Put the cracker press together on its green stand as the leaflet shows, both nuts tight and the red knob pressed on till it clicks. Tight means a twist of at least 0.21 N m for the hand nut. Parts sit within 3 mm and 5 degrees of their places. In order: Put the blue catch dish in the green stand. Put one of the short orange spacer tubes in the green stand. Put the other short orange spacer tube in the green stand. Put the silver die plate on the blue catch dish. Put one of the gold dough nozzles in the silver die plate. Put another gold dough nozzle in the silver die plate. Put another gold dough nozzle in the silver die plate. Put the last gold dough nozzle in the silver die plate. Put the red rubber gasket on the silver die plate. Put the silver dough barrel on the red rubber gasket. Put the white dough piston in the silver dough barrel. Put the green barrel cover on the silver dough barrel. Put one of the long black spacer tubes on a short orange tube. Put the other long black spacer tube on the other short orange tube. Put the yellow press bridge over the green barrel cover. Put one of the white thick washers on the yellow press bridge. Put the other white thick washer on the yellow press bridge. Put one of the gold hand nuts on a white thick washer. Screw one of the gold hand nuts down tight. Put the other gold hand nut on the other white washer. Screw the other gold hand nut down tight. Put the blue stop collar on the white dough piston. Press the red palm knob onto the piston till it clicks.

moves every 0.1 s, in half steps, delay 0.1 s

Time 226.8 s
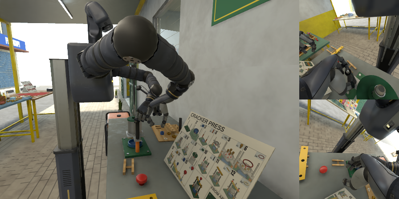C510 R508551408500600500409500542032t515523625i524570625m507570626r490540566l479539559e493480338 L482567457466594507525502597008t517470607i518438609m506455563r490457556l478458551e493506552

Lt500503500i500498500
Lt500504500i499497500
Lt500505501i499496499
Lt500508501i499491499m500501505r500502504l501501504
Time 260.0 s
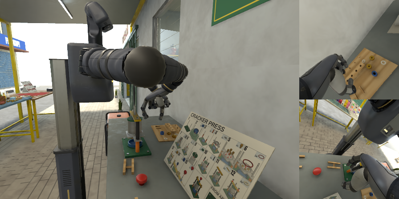C510 R505546415500600501407500536050t515514625i524579625m506579626r490540566l479539559e496494340 L524566539500600500400500507022t516479606i517427608m507456574r490460566l478461559e441499594

R513522473498508500500 L540556478500462500500
R505514490 L542556478500464500500
R502504498 L542558478502464498500e563544456
L540560478502464498500e561542452
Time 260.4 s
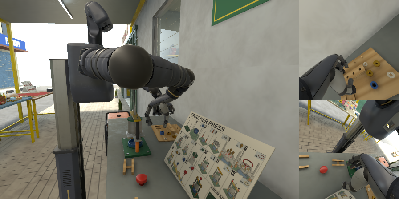C510 R508550408500600500409500542050t515514625i524579625m506579626r490540566l479539559e491495336 L532577535500600499402499482022t516479606i517427608m507456574r490460566l478461559e456509587

L538562478500464500500
L538562478500464500500
L536562478500466500500
L534564479502470500500
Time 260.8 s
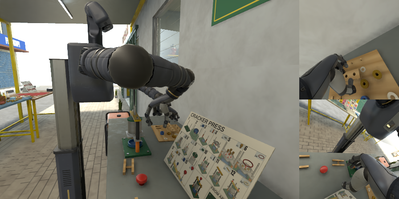C510 R508550408500600500409500542050t515514625i524579625m506579626r490540566l479539559e491494336 L542592529500600499412500453022t516479606i517427608m507456574r490460566l478461559e468519576

L530560485502474498500
L519550490500484498500e520526460
L509536495500492498500
L502518498
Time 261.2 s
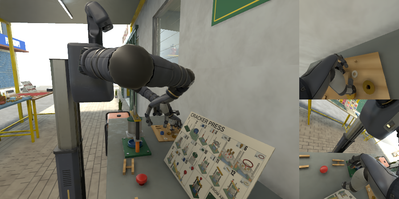C510 R508550408500600500409500542050t515514625i524579625m506579626r490540566l479539559e491494336 L548605526500600500422500437022t516479606i517427608m507456574r490460566l478461559e475528564

L498506500
hold
hold
L500500500
